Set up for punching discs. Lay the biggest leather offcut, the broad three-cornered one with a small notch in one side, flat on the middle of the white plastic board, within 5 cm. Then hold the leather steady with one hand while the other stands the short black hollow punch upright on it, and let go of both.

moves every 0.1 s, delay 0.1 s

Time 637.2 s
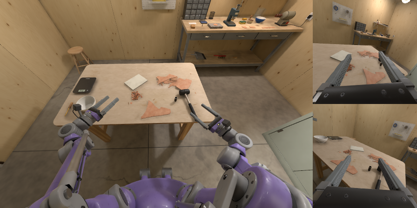C554 R559630335444511582581485557080e541554241 L439617347550507586583466455080e462554234

hold
R500496501e500497501 L500496501e500497501
R500488502e501489502 L500488502e500489502
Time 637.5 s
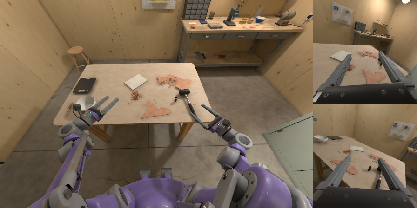C554 R559630336444511582581485557080e541554241 L439617347550507586583466455080e462554234

R500480502501500500500e502480505 L500480502501500500500e499480504
R500478503e504476509 L500478502e499476506
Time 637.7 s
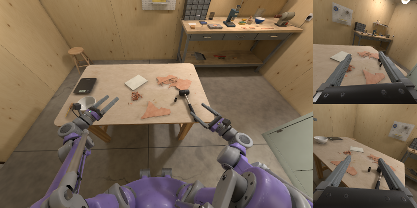C554 R559629336444511582581485557080e541555241 L439616348550506586583466455080e462555234

R500483502e506477511 L500483502e498477508
R500492498499500500500e505484509 L500492499499500500500e498484507
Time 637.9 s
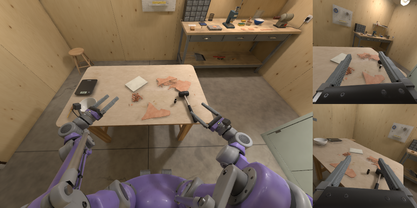C554 R559629337444510582581484557080e542555242 L439616348550506587583467455080e462555235

R500500496 L500500496
R500502496
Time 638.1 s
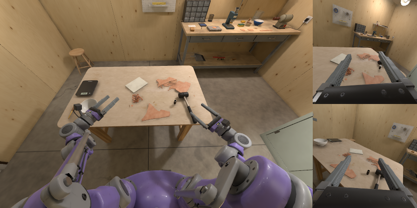C554 R559631336444511582581485557080e543554244 L439618348550507586583466455080e461554236

hold
L500497499500500500500
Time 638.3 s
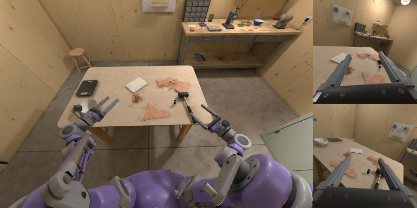C554 R559631336444511582581485557080e544554245 L439619347550507586583466455080e461554237

hold
R497504505499498499500
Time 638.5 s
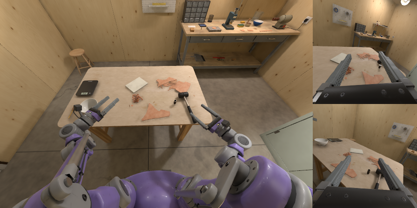C554 R559631336444511582581485557080e543554245 L439618348550507586583466455080e462554237

R491511507498494498500
R483520511497490497500
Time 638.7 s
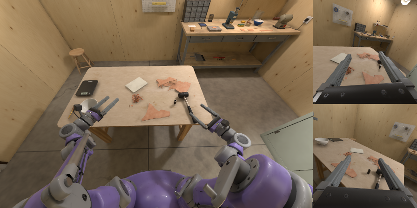C554 R558632337442512581579485559080e544554245 L439618348550507586583466455080e462554236

R476528516495487496500
R472533520494484494500
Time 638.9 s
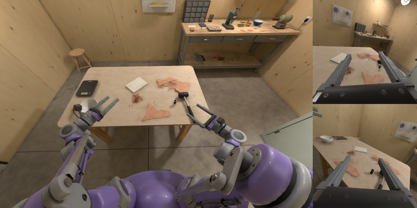C554 R554637340436516575574484566080e548554250 L439618348550507586583466455080e462554237

R471535521494483494500
R471536520495483494500
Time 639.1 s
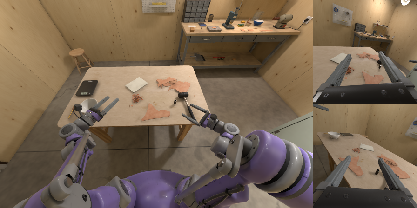C554 R547645344428522566564485575080e553556257 L439618348550507586583466455080e462554236

R472536519495483494500 L500500500
R472536519494483494500
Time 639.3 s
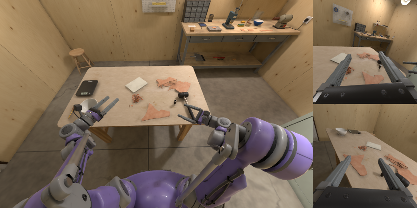C554 R541652348421527556554485583080e558560266 L439618348550507586583466455080e462554237

R472535519494483494500
R472535519494483494500
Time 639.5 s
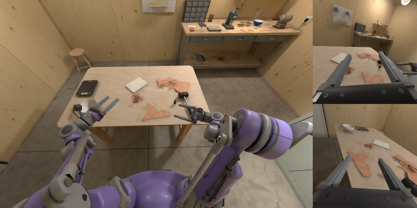C554 R535660353416533544542487590080e560564275 L439618348550507586583466455080e461554237

R473535519494482494500
R473535519495483494500
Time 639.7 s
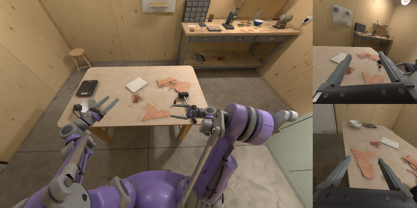C554 R529668357413538531529489595080e560568283 L439618348550507586583466455080e461554237

R473535519495483494500
R474535519494483494500
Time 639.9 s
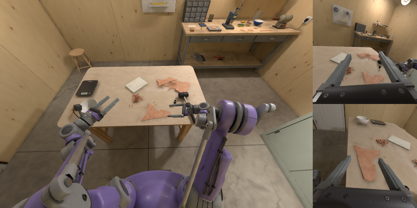C554 R523676361411543518516492598080e559574291 L439618348550507586583466455080e461554237

R475534519495484494500
R479529516496486494500
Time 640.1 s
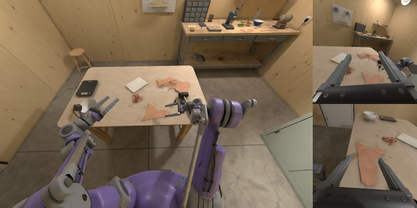C554 R517683365412547504503496600080e558581299 L439618348550507586583466455080e462554237

R484521511497490496500
R490513507498494498500
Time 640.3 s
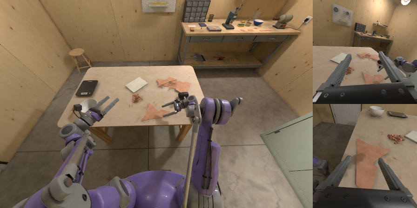C554 R513689368414550494493499600080e555587305 L439618348550507586583466455080e462554236

R496505503499497499500
R500501501
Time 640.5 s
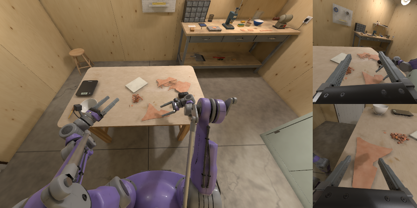C554 R511692370415551490489500599080e554591308 L439618348550507586583466455080e462554237

hold
hold
R496507499
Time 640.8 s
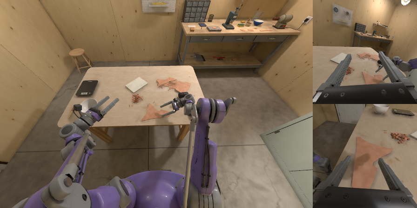C554 R511692370415551490489501599080e554591308 L439618348550507586583466455080e461554237

R491515497
R490519497
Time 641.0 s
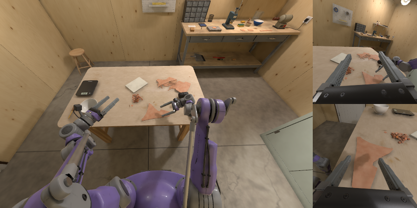C554 R511693369415551490489500599080e553592309 L439618348550507586583466455080e461554237

R492519498
R496516499
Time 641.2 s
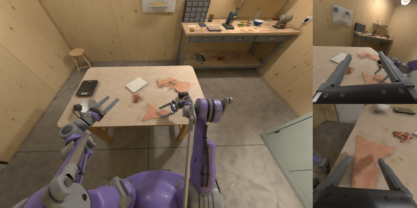C554 R508697369415551490489500599080e553594310 L439618348550507586583466455080e461554237

R499511500
R500507500
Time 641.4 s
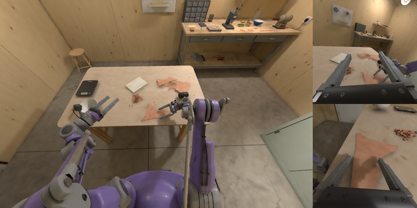C554 R507700368415551490489500599080e552597312 L439618348550507586583466455080e461554237

R500504500
R500502500
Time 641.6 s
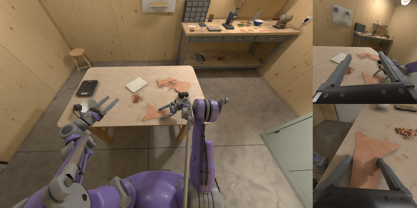C554 R507702368415551490489500599080e552598313 L439618348550507586583466455080e461554237

hold
R500502500500501499460
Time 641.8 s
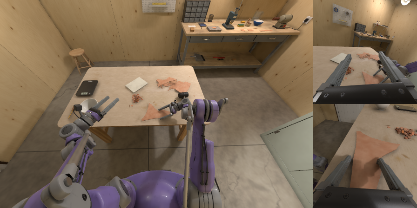C554 R507702369415551490489500599080e552598313 L439618348550507586583466455080e461554237

R500502500500501499460
R500502500500500499460
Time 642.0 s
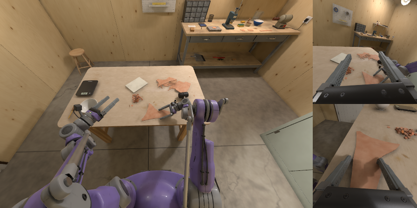C554 R507702369415551491490500599073e552598313 L439618348550507586583466455080e461554237

R500502500500500499460
R500500500500500499490
R500492501500500500490
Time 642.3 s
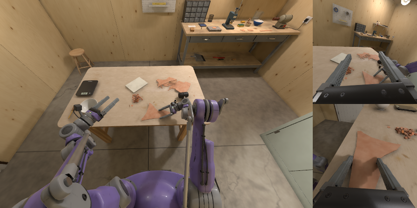C554 R507702368415551491489500599070e552598313 L439618348550507586583466455080e461554237

R500483501500500500490
R500479500
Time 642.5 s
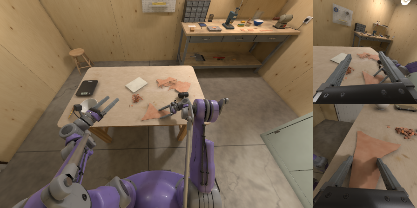C554 R507701368415551491489500599070e552597312 L439618348550507586583466455080e461554236

R499482499
R500489500
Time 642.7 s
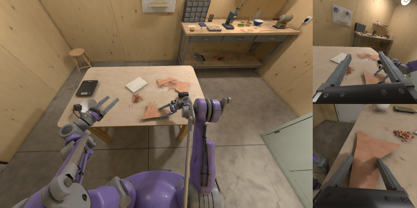C554 R507697369415552491489500599070e552594310 L439618348550507586583466455080e461554237

hold
hold
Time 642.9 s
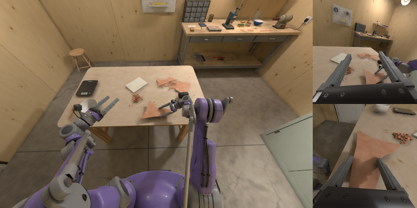C554 R507694368415552491489500599070e552592309 L439618348550507586583466455080e462554237

R500500500
hold
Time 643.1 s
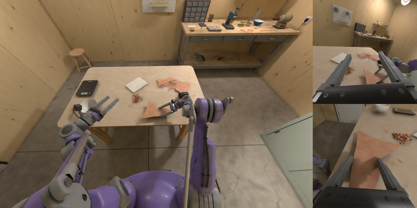C554 R507694368415552491489500599070e552592309 L439618348550507586583466455080e461554237

hold
R493498509500503500500
R485496520500507500500
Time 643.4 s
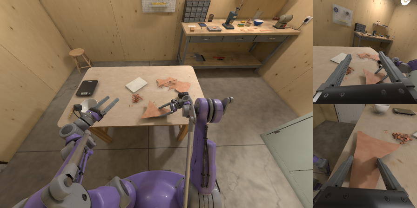C554 R507694369415552491490500599070e552592309 L439618348550507586583466455080e461554237

R477493530500510500500
R473491537500512500500
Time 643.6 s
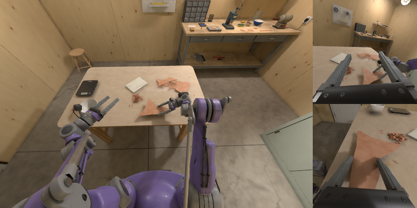C554 R503693374415552496496501600070e550592309 L439618348550507586583466455080e461554237

R470491542500513500500
R469492543500514501500
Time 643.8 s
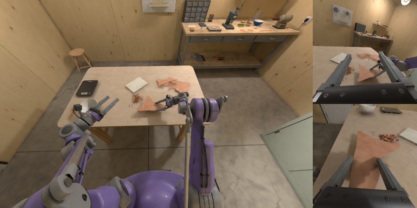C554 R497691383415552504505501600070e548592309 L439618348550507586583466455080e462554237

R469495543501515501500
R469498543501515500500
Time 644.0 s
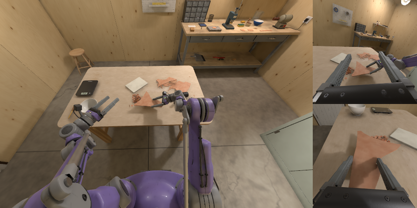C554 R490689392415552513515501599070e544592310 L439618348550507586583466455080e461554237

R469499544500515500500
R470500544500515500500
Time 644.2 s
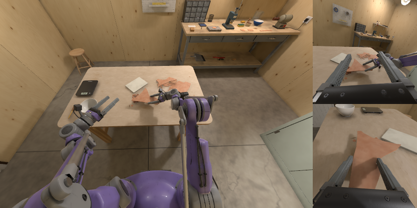C554 R484689401417552522526501597070e541594311 L439618348550507586583466455080e461554237

R470500544501515500500
R469500544501514501500
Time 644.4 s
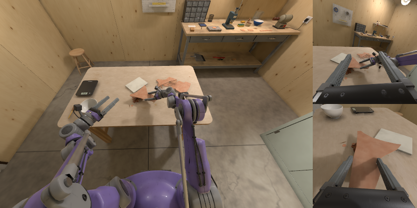C554 R477689411420552530536501593070e537597312 L439618348550507586583466455080e461554237

R469500543500514501500
R470501543500515500500
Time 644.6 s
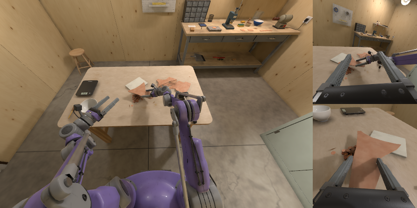C554 R470689420424552538545501589070e533600314 L439618348550507586583466455080e461554237

R471505543501515500500
R471508542501514500500
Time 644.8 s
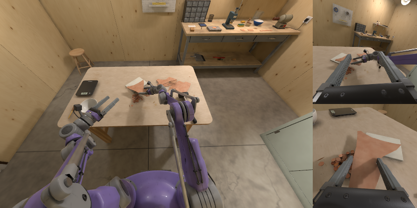C554 R464690430428552546555501584070e529605315 L439618348550507586583466455080e461554237

R473511540501513500500
R476512536500512500500
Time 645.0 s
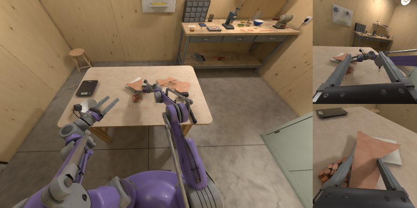C554 R458692439433552553563501578070e525612317 L439618348550507586583466455080e462554237

R481512529500511500500
R485512522501508500500
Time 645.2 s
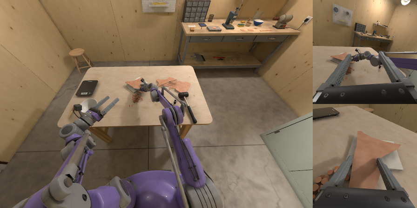C554 R453694446438552558569501572070e521621318 L439618348550507586583466455080e462554236

R492512512501505500500
R497512505
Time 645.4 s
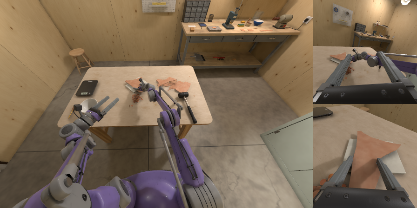C554 R450697450441552562573500569070e518629319 L439618348550507586583466455080e462554237

R500508501
R500505500500500500510
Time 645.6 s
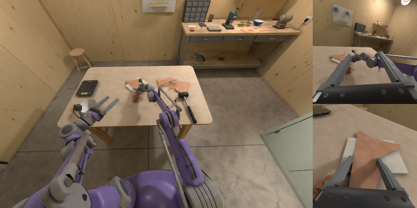C554 R450699451442552563574500568070e517633319 L439618348550507586583466455080e461554237

hold
hold
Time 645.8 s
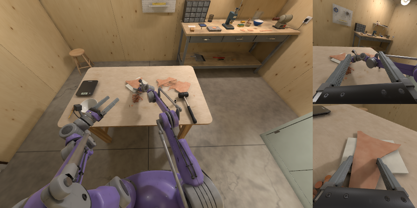C554 R450699451442551563574500568070e517633320 L439618348550507586583466455080e461554237

hold
hold
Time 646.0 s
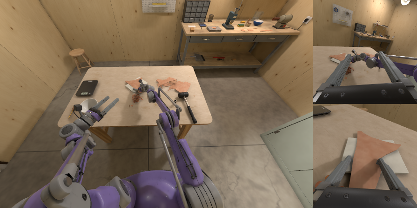C554 R450699451442551563574500568080e517633320 L439618348550507586583466455080e461554237

hold
hold
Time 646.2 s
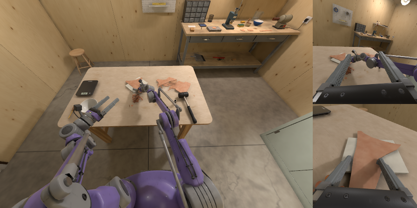C554 R450699451442551563574500568080e517633320 L439618348550507586583466455080e461554237

hold
hold
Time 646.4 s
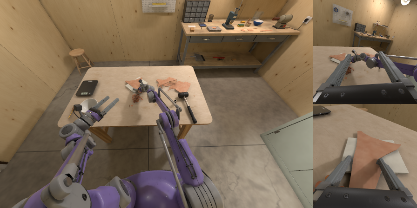C554 R450699451442551563574500568080e517633320 L439618348550507586583466455080e461554237

hold
hold
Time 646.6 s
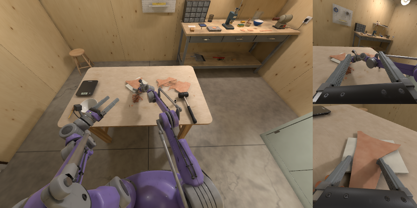C554 R450699451442551563574500568080e517633320 L439618348550507586583466455080e461554237

R505494498 L500507511499500501497
R510485494 L499514523498499503492
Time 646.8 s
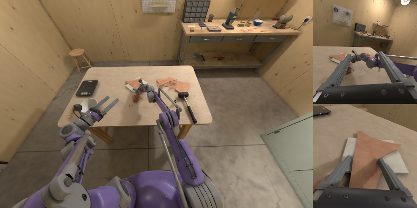C554 R450699451442551563574500568080e517633319 L439618348550507586583466455080e461554237

R519483488499502499500 L499521534497499504500
R528487481498504499495 L499526540497499505495
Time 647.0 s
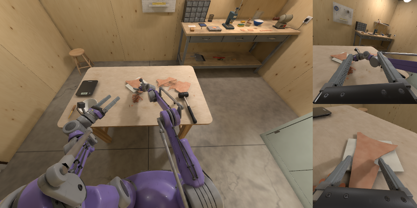C554 R453695449442552563574500568080e518627319 L439622354549510587584467456072e458554240

R537491476498505499500 L499528544497498506500
R542493473498506499492 L498529545496498506495
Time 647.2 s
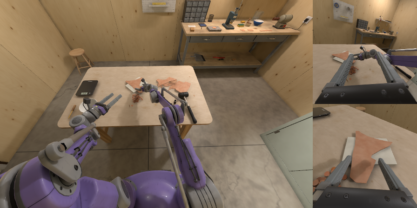C554 R460692444445553564576501565080e521617317 L438628363548513587585470458067e453554248

R545494472497506499500 L498529545496498506500
R545495471497506499497 L498529544496498506495
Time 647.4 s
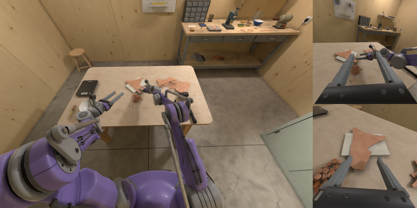C554 R469691438448554566579501561072e524607315 L438634373546518587587472459062e448556256

R546495471498506498500 L499529545496498506500
R545495471498506498497 L499529545496498505494
